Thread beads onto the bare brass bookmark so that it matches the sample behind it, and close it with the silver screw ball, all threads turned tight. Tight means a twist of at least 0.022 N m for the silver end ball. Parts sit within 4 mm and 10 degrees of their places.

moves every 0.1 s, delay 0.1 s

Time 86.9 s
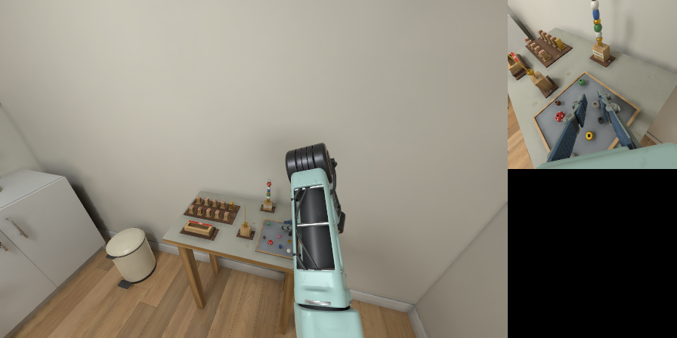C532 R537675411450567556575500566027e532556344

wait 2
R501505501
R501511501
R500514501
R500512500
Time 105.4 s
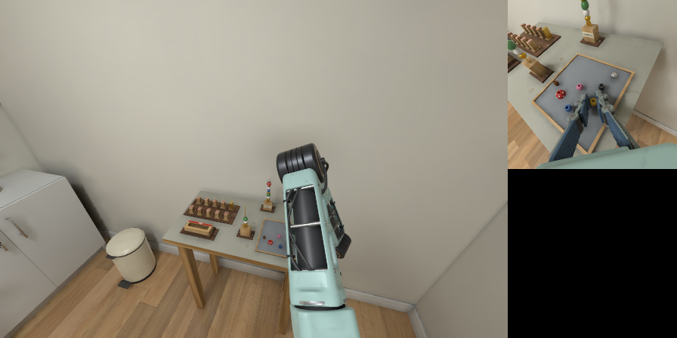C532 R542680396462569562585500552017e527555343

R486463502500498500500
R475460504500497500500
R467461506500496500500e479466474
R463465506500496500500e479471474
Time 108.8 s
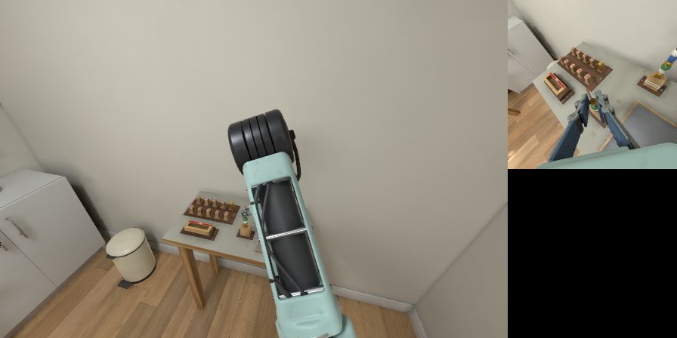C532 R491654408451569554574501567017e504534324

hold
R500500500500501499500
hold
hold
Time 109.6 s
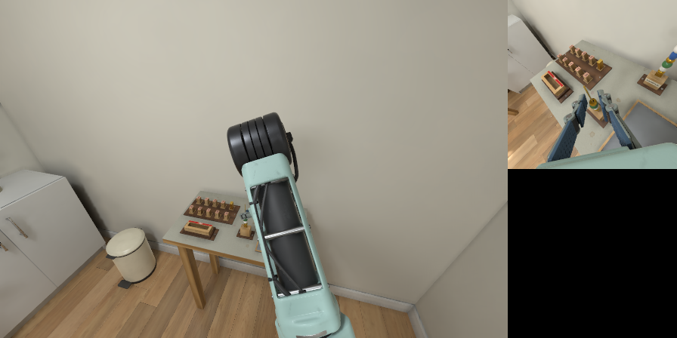C532 R491654408452569554574500567028e503535324

hold
hold
R507498492
R516498484500500500496
R526503480
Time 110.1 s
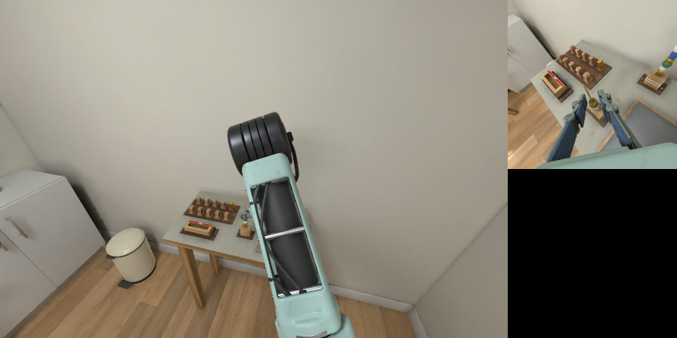C532 R493654405452569554574500567028e505533323

R533512479
R536520482
R538524484499500500500
R538526485
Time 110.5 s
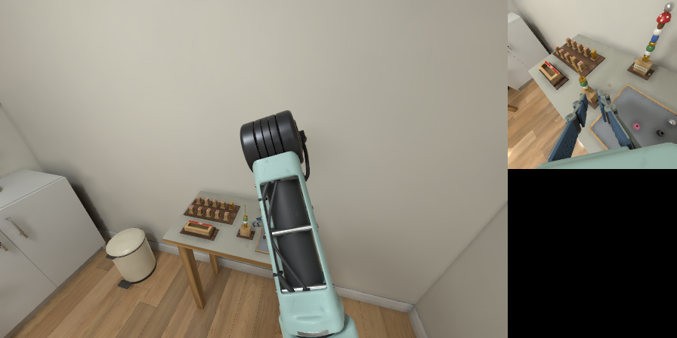C532 R508660397452569554575500567024e511537329

R537525486499500499500
R537524486e516522520
R533522487
R526518489
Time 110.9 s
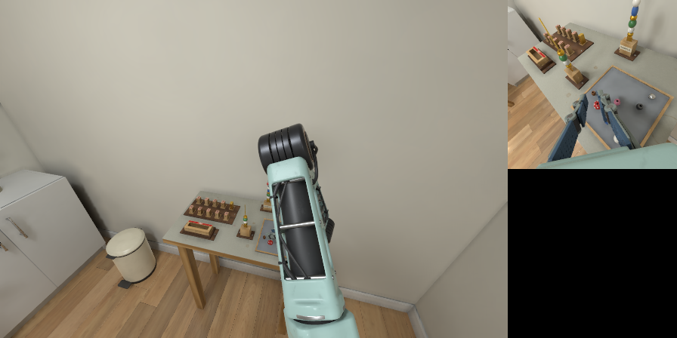C532 R524671391452570554575500567024e519547338

R517511494
R508505497
R503502499
hold
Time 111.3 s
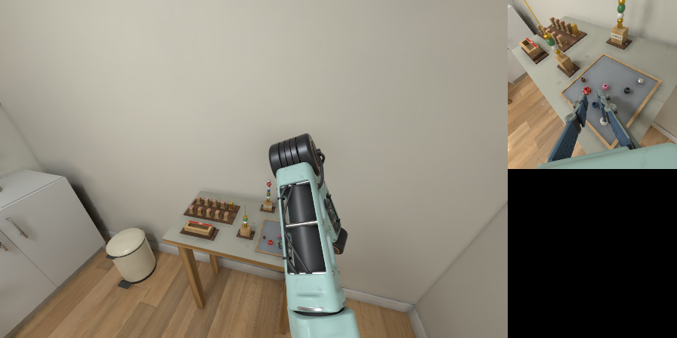C532 R530675389452570554575500566024e523550340

hold
R500500500
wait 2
R499505500
R498511500
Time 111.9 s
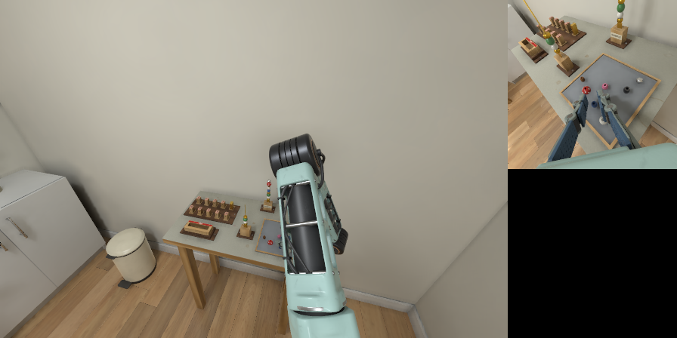C532 R531676389453570554575500566024e523550340

R499513500
R500511499
R500508499
R500506500
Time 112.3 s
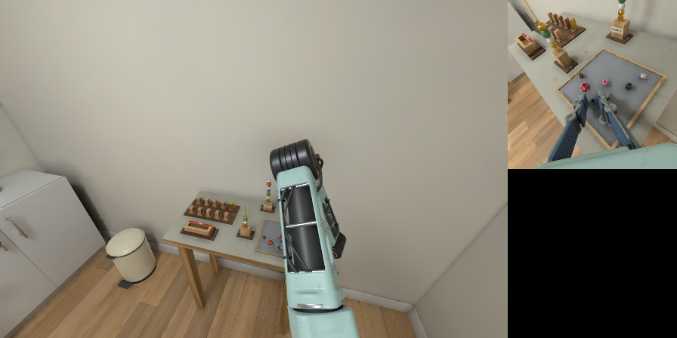C532 R530681388453570554575500566024e523555343

hold
R500501500
R500500500500500500487
hold
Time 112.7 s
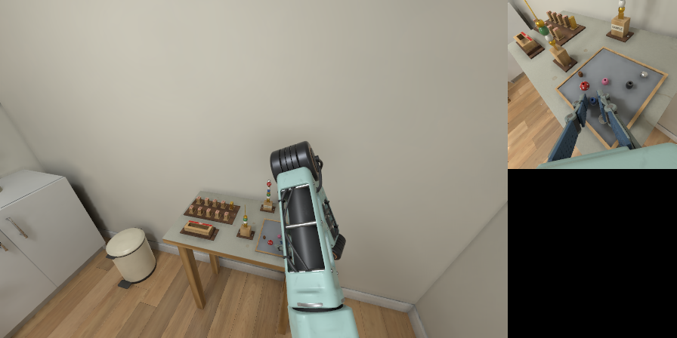C532 R530682388452570553575500566024e524555343

hold
hold
hold
hold
R499489500500500500495
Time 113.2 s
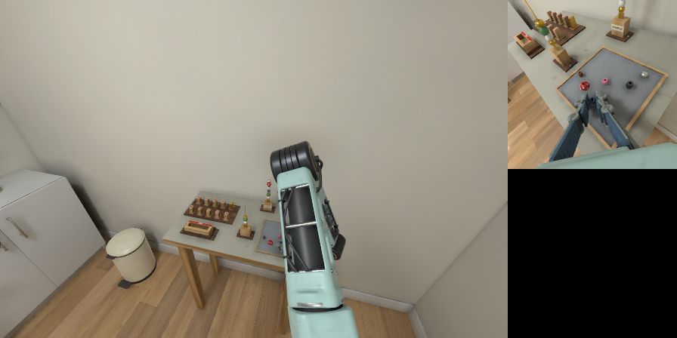C532 R530682388452570553575500566015e524555343

R498476501500500500504e492479488
R491466503
R483461507
R477462510
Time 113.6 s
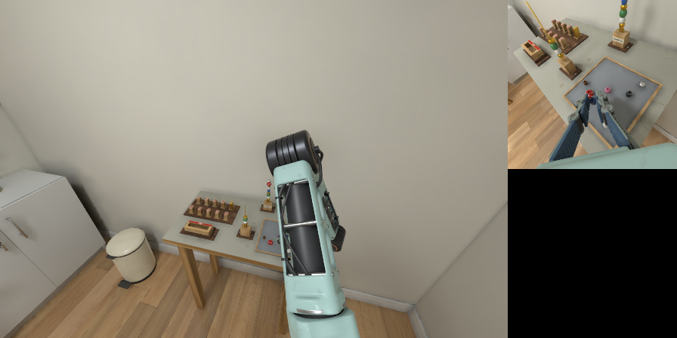C532 R526668390453570554575500566015e519543335

R471463512
R469465513
R469466513
R469466513e486478471
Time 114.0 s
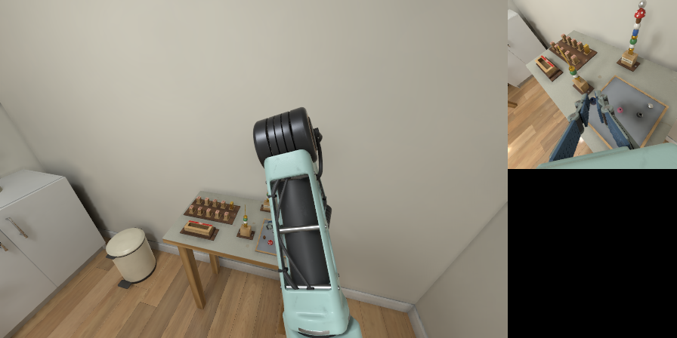C532 R513652395453570553575500566015e513531323

R468465513e488480471
R470466512e492482473
R472469511
R478476509
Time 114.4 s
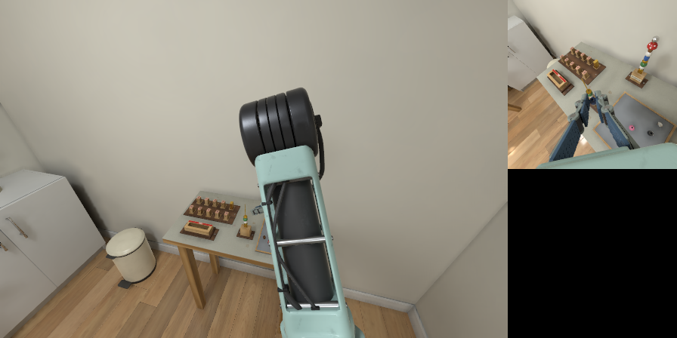C532 R501639400453570553575500566015e509524313

R486485506
R493492504
R497496502
hold
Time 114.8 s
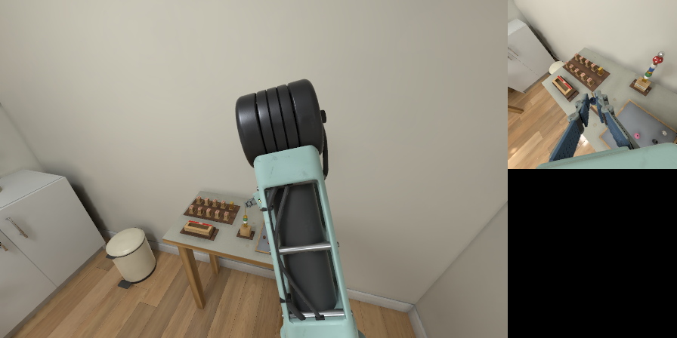C532 R496633402453570553575500567015e509521307

hold
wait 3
R495501505
R491501510
R489501511
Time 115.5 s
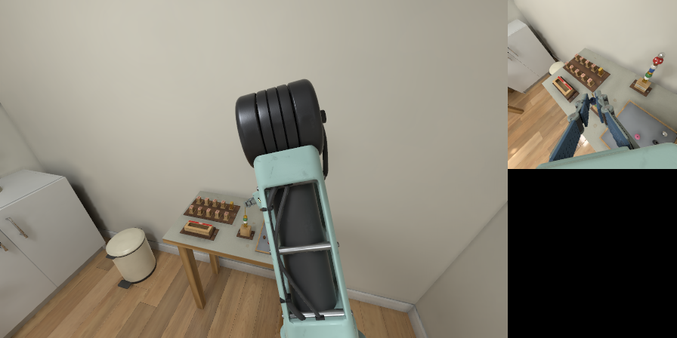C532 R495633403452570553575500567015e508521308

R490501510
R494502506
R497503503
R500505501
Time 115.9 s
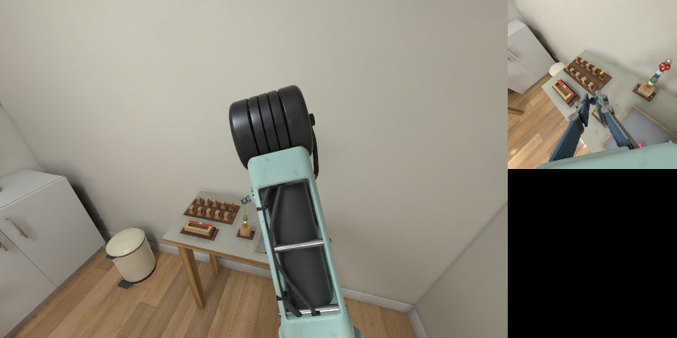C532 R491634407453570553575500567015e506523310

R500508500
R500514500
R500520500
R501527500
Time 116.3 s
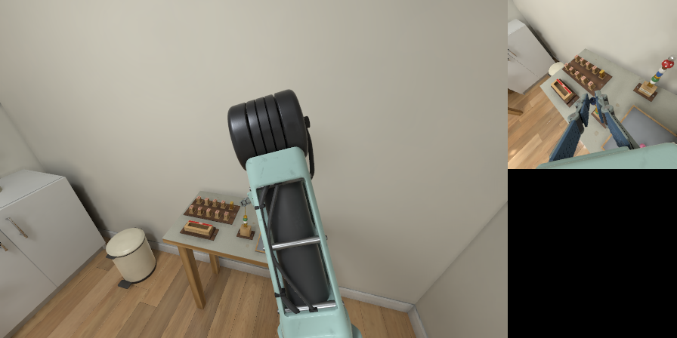C532 R491638407452570553575500567015e505526314

R501531500
R501526499
R500519499
R500509500
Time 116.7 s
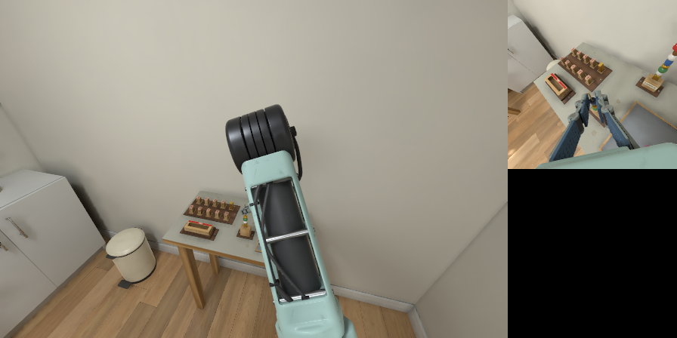C532 R491649407452570553575500567015e503531320

hold
hold
hold
hold
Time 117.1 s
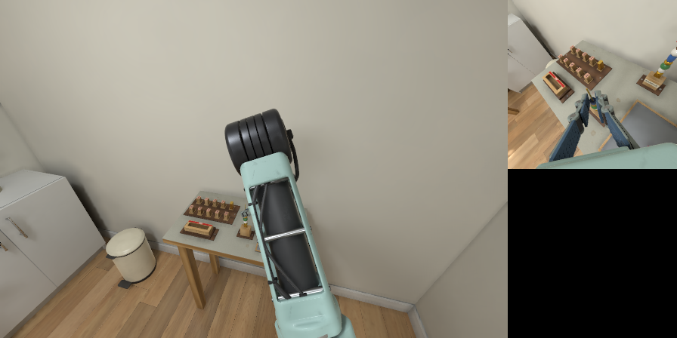C532 R491652407452570553575500567015e503533322

R500500500500500500512
hold
hold
hold
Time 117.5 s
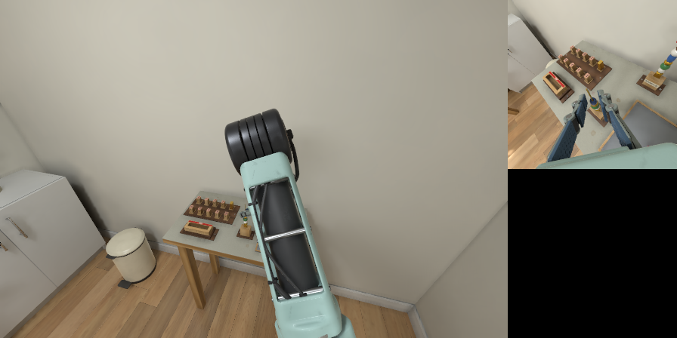C532 R491652407452570553575500567027e503533322

hold
hold
R509498490
R520498480e505492494
